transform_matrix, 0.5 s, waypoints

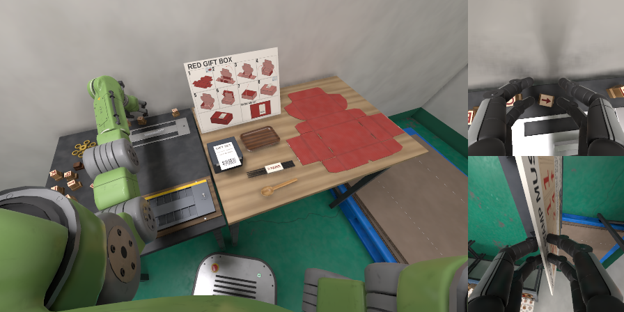R 22 -667 1003, 5 -37 -93, 85 50 -16, 0, tips 18 -7 145, 18 7 146, -18 7 146, -18 -6 146. L 689 558 884, 51 19 -84, 35 -94 0, 39, tips 18 27 147, 18 -28 146, -18 -27 147, -18 27 147. Base. Head 8 55. Camera 104 9 1453, 57 8 -82, 14 -99 0
right matrix: -0.521 0.852 0.047 0.022 0.783 0.500 -0.369 -0.667 -0.338 -0.156 -0.928 1.003; gripper: 0.000; thumb: 0.018 -0.007 0.145; index: 0.018 0.007 0.146; middle: -0.018 0.007 0.146; ring: -0.018 -0.006 0.146
left matrix: 0.787 0.347 0.510 0.689 0.291 -0.938 0.190 0.558 0.544 -0.001 -0.839 0.884; gripper: 0.039; thumb: 0.018 0.027 0.147; index: 0.018 -0.028 0.146; middle: -0.018 -0.027 0.147; ring: -0.018 0.027 0.147
base: 0.000 0.000 0.000
head: 0.140 0.959

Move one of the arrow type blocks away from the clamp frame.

right matrix: -0.523 0.851 0.043 0.022 0.782 0.499 -0.372 -0.666 -0.339 -0.161 -0.927 1.005; gripper: 0.001; thumb: 0.018 0.016 0.131; index: 0.018 -0.029 0.121; middle: -0.017 -0.028 0.124; ring: -0.018 0.032 0.116
left matrix: 0.792 0.329 0.514 0.689 0.276 -0.944 0.179 0.557 0.544 0.000 -0.839 0.862; gripper: 0.031; thumb: 0.018 0.024 0.147; index: 0.018 -0.023 0.147; middle: -0.018 -0.024 0.147; ring: -0.018 0.024 0.147
